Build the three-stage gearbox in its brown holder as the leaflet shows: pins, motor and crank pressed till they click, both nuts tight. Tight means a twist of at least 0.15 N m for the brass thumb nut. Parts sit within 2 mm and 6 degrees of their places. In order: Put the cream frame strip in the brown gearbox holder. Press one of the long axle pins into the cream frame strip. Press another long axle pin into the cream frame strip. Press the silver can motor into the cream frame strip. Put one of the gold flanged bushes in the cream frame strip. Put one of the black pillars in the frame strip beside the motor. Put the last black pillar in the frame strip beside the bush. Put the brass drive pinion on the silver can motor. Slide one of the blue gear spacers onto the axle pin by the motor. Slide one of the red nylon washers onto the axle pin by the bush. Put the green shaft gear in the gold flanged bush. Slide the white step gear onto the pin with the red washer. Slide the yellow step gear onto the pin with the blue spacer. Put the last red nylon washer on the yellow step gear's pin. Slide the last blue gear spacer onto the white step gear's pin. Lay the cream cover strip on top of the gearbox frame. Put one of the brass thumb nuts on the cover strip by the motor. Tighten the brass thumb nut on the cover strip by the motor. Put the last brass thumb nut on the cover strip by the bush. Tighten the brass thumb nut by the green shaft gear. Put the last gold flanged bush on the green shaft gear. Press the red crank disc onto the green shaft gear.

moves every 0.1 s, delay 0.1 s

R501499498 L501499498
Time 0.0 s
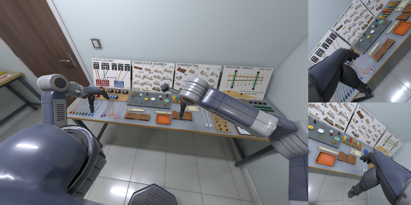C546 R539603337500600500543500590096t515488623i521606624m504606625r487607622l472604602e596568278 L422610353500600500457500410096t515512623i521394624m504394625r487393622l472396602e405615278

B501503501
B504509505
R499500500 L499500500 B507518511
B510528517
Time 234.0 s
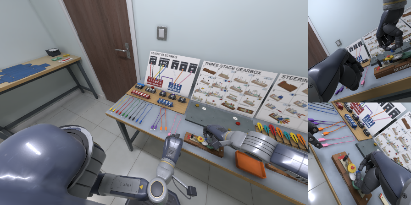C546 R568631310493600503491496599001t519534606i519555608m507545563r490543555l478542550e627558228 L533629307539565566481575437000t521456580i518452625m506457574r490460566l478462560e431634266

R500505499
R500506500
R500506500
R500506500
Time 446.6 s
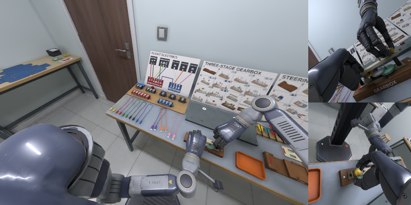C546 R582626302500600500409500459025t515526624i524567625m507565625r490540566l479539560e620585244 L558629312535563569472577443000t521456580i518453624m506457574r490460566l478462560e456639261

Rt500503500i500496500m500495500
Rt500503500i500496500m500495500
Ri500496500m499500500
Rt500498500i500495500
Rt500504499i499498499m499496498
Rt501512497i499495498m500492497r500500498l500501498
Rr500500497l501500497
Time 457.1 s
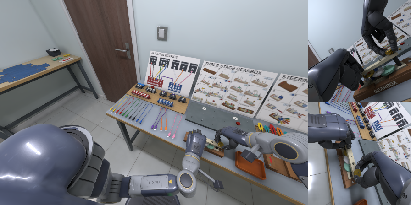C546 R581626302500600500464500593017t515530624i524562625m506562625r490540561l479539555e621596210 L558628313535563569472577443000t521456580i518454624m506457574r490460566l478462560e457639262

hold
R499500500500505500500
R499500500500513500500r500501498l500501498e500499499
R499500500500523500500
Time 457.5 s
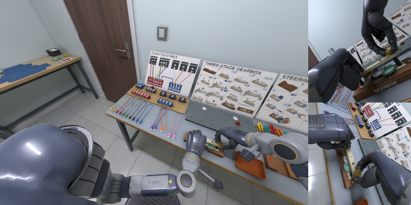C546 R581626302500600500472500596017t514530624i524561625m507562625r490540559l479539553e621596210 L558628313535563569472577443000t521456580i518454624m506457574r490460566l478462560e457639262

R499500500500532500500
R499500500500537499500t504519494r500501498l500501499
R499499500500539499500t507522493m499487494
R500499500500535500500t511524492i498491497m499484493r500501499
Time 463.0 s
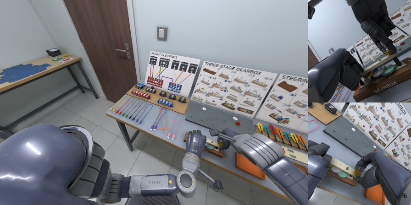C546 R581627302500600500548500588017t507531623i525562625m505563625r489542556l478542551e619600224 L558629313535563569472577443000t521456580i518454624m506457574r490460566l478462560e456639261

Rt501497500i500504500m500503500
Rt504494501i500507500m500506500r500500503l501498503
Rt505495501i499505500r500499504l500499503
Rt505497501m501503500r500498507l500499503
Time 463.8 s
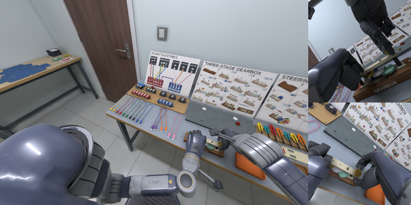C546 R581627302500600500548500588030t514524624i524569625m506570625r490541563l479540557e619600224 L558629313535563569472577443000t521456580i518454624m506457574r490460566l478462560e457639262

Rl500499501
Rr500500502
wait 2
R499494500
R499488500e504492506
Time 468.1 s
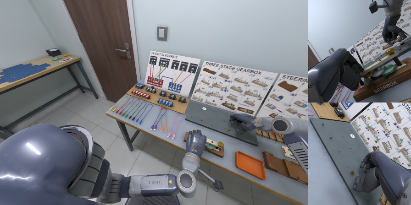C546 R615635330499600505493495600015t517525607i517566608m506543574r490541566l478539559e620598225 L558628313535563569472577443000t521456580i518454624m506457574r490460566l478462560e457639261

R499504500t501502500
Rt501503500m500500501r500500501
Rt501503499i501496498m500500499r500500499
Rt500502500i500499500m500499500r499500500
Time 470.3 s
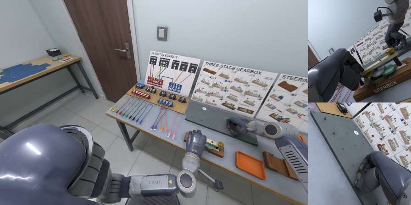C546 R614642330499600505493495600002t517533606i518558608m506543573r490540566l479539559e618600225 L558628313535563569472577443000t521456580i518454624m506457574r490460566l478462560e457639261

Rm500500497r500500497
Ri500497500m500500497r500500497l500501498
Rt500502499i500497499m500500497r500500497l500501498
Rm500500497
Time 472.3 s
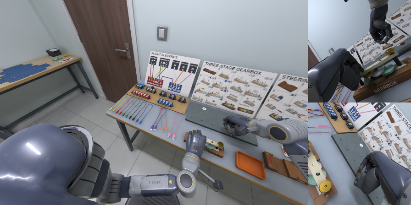C546 R592624317499600505493495600002t518534606i518558608m506544567r490541560l478540554e621596219 L558629313535563569472577443000t521456580i518454624m506457574r490460566l478462560e457639262

R460494477e499503497
R465498480499500501500e498504499
R472501484
R480505489
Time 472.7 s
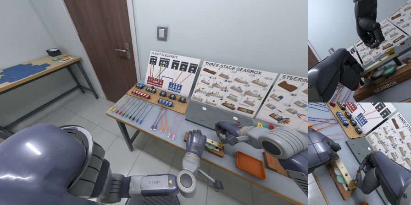C546 R577622308498600504493496600002t518534606i518558608m506544567r490541560l478540554e620598218 L558629313535563569472577443000t521456580i518454624m506457574r490460566l478462560e457639262

R488506494
R495503498
hold
R499500500
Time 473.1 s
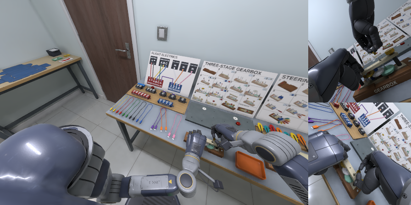C546 R574624307497600504493496600002t518534606i518558608m506544567r490541560l478540554e620599218 L558629313535563569472577443000t521456580i518454624m506457574r490460566l478462560e457639262

hold
R499501500
R499505500
R499507500
R500506500
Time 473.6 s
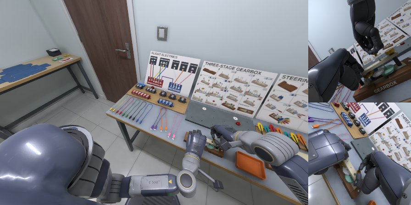C546 R574626307497600503493496600002t518534606i518558608m506544567r490541560l478540554e619600217 L558629313535563569472577443000t521456580i518454624m506457574r490460566l478462560e457639262

R500503499
R499502499
hold
R499501500
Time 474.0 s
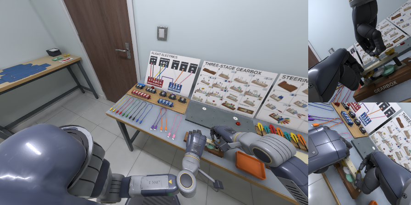C546 R574627307497600504493496600002t518534606i518558608m506544567r490541560l478540554e619601216 L558629313535563569472577443000t521456580i518454624m506457574r490460566l478462560e457639262

hold
hold
hold
R499502500
R500505500
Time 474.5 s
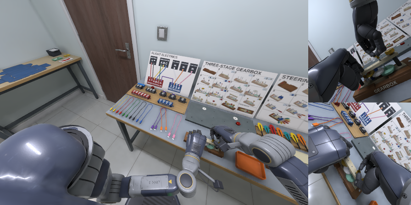C546 R574628307497600504493496600002t518534606i518558608m506544567r490541560l478540554e618601216 L558629313535563569472577443000t521456580i518454624m506457574r490460566l478462560e457639262

R500505499
hold
R499501499
hold
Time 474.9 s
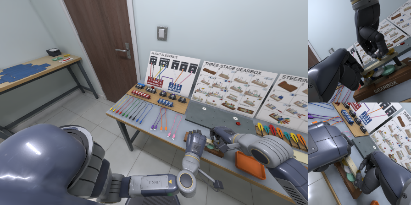C546 R575629306497600504493496600002t518534606i518558608m506544567r490541560l478540554e618602215 L558629313535563569472577443000t521456580i518454624m506457574r490460566l478462560e457639262

R499501500
hold
hold
R500500500
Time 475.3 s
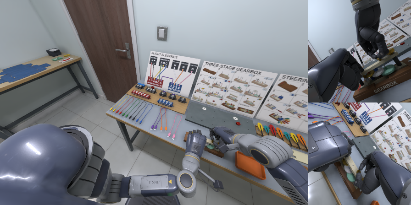C546 R574630306497600504493496600002t518534606i518558608m506544567r490541560l478540554e618602215 L558629313535563569472577443000t521456580i518454624m506457574r490460566l478462560e457639262

hold
R499500501
hold
hold
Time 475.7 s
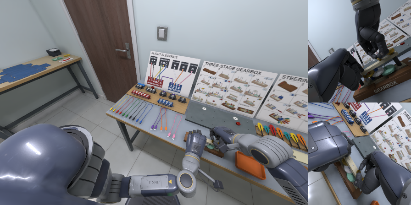C546 R575630307497600503493496600002t518534606i518558608m506544567r490541560l478540554e618602216 L558629313535563569472577443000t521456580i518454624m506457574r490460566l478462560e457639262

R498500500
R498500499
hold
R500500499
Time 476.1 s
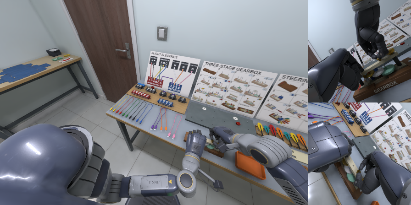C546 R574630306497600503493496600002t518534606i518558608m506544567r490541560l478540554e618603215 L558629313535563569472577443000t521456580i518454624m506457574r490460566l478462560e457639262

R500501500
hold
R499501500
hold
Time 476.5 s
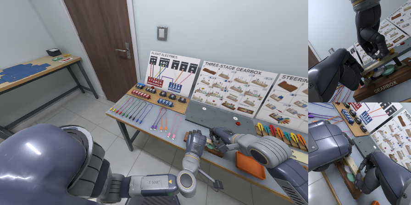C546 R574630307497600504493496600002t518534606i518558608m506544567r490541560l478540554e618603215 L558629313535563569472577443000t521456580i518454624m506457574r490460566l478462560e457639262

hold
hold
R499500500
R499501500
R499502500
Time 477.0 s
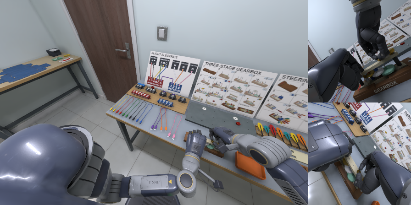C546 R574631307497600504493496600002t518534606i518558608m506544567r490541560l478540554e617603215 L558629313535563569472577443000t521456580i518454624m506457574r490460566l478462560e457639262

hold
hold
hold
Rt499501500i500498499
Rt500500499i500499500
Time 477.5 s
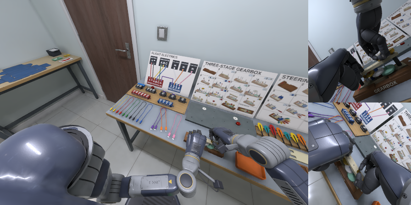C546 R574631307497600504493496600002t518534606i518558608m506544567r490541560l478540554e617603215 L558629313535563569472577443000t521456580i518454624m506457574r490460566l478462560e457639262

Rt500498500i500502500
Rt501497500i500503500
Rt500495501i499506500
Rt499491499i498513500m500500503r500500502l500499502
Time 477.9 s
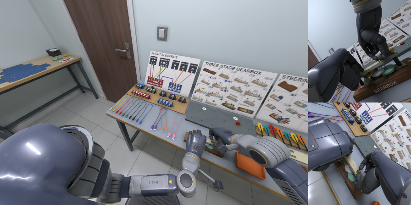C546 R574631307497600504493496600006t518531606i518561608m506544567r490541560l478540554e617603215 L558629313535563569472577443000t521456580i518454624m506457574r490460566l478462560e457639262

Rt499492500m500500505r500498503l501498503
Rt499494500m500500505r500498503
Rm500500504r500499503l501499502
Rl500500502
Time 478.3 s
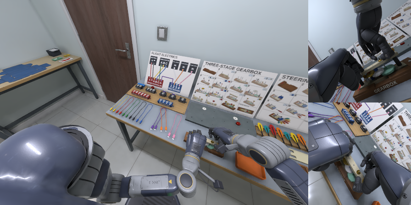C546 R574631307497600504493496600020t517522606i517572608m506543573r490540564l479538557e617603215 L558629313535563569472577443000t521456580i518454624m506457574r490460566l478462560e457639262

Rr500500502
hold
Rr500500502l500500501
hold
R499495500
R499487500
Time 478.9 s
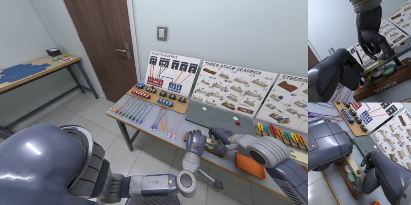C546 R574630307497600504493496600020t517522606i517572608m506543574r490540566l479538559e617603215 L558629313535563569472577443000t521456580i518454624m506457574r490460566l478462560e457639262

R503484502
R508487505e506489504
R517493510e506490502
R526498516e504493502
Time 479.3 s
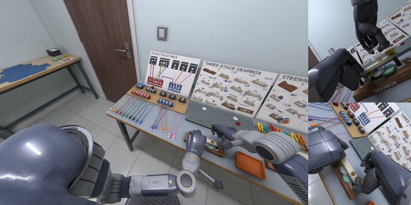C546 R579625309498600503493496600020t517522606i517572608m506543574r490540566l479539559e620599217 L558628313535563569472577443000t521456580i518454624m506457574r490460566l478462560e457639262

R533502520e503494503
R540503524500500499500
R544503526
R545502527
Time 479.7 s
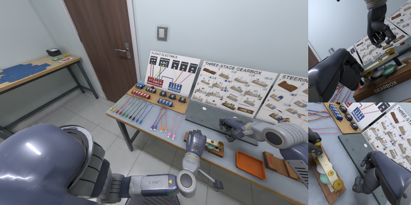C546 R596626319498600503493497600020t517522606i517572608m506543574r490540566l479539559e621596220 L558628313535563569472577443000t521456580i518454624m506457574r490460566l478462560e457639262

R545503527e503491515
R545503527501500499500e502490518
R545502526e501491521
R543503525500500499500e500491524
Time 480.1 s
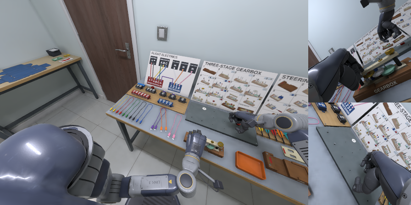C546 R616628331498600503492497600020t517522606i517572608m506543574r490540566l479539559e622592228 L558629313535563569472577443000t521456580i518454624m506457574r490460566l478462560e456639261

R538503523
R531503520
R524505515501501498500
R518509510
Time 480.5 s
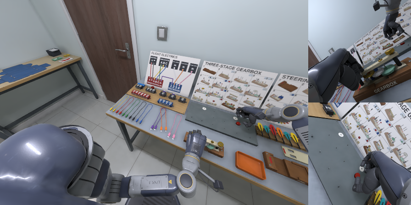C546 R630630340499600503493497600020t517522606i517572608m506543574r490540566l479539559e621589237 L558628312535563569472577443000t521456580i518454624m506457574r490460566l478462560e456639261

R511514506
R506517504
R502514502
R500507500
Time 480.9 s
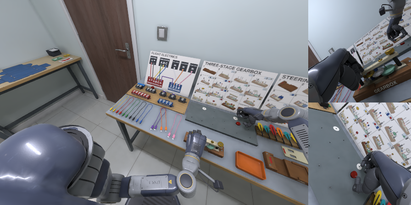C546 R634636342500600503493497600020t517522606i517572608m506543574r490540566l479539559e619592240 L558628312535563569472577443000t521456580i518454624m506457574r490460566l478462560e456639261

hold
hold
hold
R499505500499507500500
R499511500499514500500e500502495
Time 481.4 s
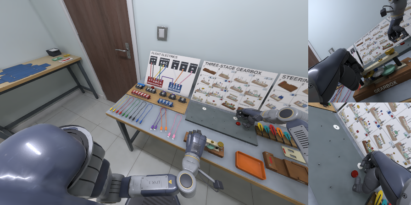C546 R634637342500600503494497600020t517522606i517572608m506543574r490540566l479539559e619592239 L558628313535563569472577443000t521456580i518454624m506457574r490460566l478462560e456639261

R499512500500513500500e500503495
R499510500501507500500e499504497
R498508500500503500500
R499506500
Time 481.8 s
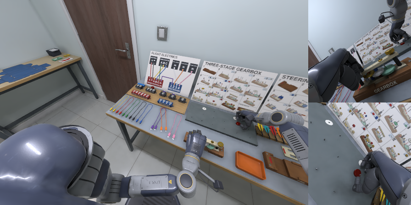C546 R634642342500600503510497599020t517522606i517572608m506543574r490540566l479539559e619594238 L558629313535563569472577443000t521456580i518454624m506457574r490460566l478462560e456639261

hold
hold
hold
Rt501505500i501494500
hold
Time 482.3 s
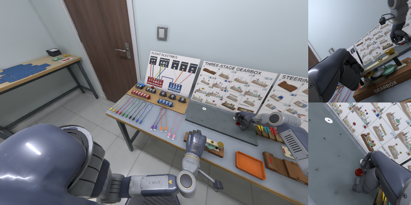C546 R634643342500600503510497599020t517522606i517572608m506543574r490540566l479539559e619594238 L558629313535563569472577443000t521456580i518454624m506457574r490460566l478462560e456639261

hold
Rt500502500i501494500
Ri501494500
Rt500501500
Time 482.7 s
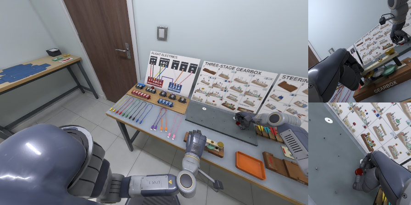C546 R634643342500600503510497599012t517527606i518564608m506543574r490540566l479539559e619594238 L558629313535563569472577443000t521456580i518454624m506457574r490460566l478462560e456639261

Rt500499500i500499499
Rt500502499i500498498m500500499r500501498l500501499
Rt500504498i500496497m500500497r500500497l501500497
hold
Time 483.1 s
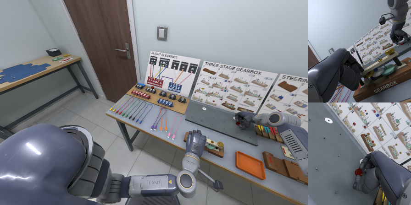C546 R634643342500600503510497599011t517527606i518562608m506543573r490540565l479539559e619594238 L558629313535563569472577443000t521456580i518454624m506457574r490460566l478462560e456639261

Rt500504498i501495498m500500497r500500497l501501497
Ri501494498m500500497r500500497l501500497
Rm500500497
Rm500500497r499500497l500500498
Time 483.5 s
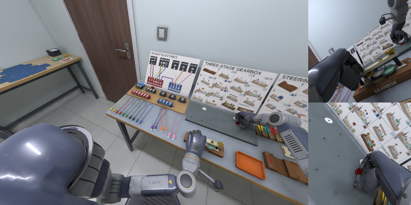C546 R634643342500600503510497599009t518529606i518563608m506543569r491540562l480539555e619594238 L558629313535563569472577443000t521456580i518454624m506457574r490460566l478462560e456639261

hold
R499498500t500503498m500500497r500500497l500501498
R499494500
R499490500
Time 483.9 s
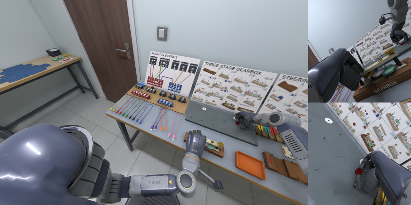C546 R634642342500600503510497599009t518529607i518563608m506543566r491540558l479540552e619594238 L558629313535563569472577443000t521456580i518454624m506457574r490460566l478462560e456639261

R499489499m500501498r500501499l500501499
R499486500
R499482500
R496479499500499500500m500501499r499501499l500501499
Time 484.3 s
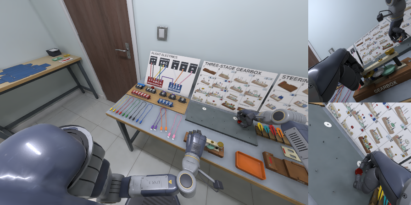C546 R634636342500600503510497599010t518529607i518563608m506544564r491540557l479541551e620591238 L558629313535563569472577443000t521456580i518454624m506457574r490460566l478462560e456639261

R493480496500498500500
R488484493500498500500
R481490489500498500500r500502499e504498488
R472494484500498500500e504501483
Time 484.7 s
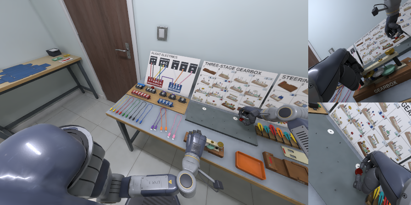C546 R629630339500600503507497600010t518529607i518563608m506545563r490541556l478542551e621590234 L558629312535563569472577443000t521456580i518454624m506457574r490460566l478462560e456639261

R465495480500498500500e503504481
R461494478500497500500e502505481
R459494477500496500500e501505482 Li502513494
R458494476499496501500e500505484
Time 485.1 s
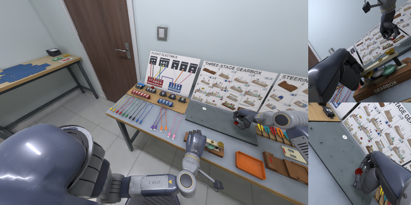C546 R613627329501600504503496600010t518529607i518563608m506545563r490543556l478542551e622591226 L558628313535563569472577443000t521456580i518454624m506457574r490460566l478462560e456639261

R458494476499497501500e500503486 Li502512494
R458494476499497500500 Li501511494
R458494477500496500500
R459495477 Li501514493
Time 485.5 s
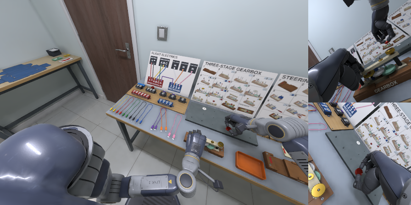C546 R595625319500600504498496600010t518529607i518563608m506545563r490543556l478542551e622594220 L558629313535563569472577443000t521456580i519454624m506457574r490460566l478462560e457639261

R459496476499497500500 Li501510495
R462497478499496500500e499502497 Li501510496
R466499481e500501499 Li501511495
R474502485499498501500 Li500512495
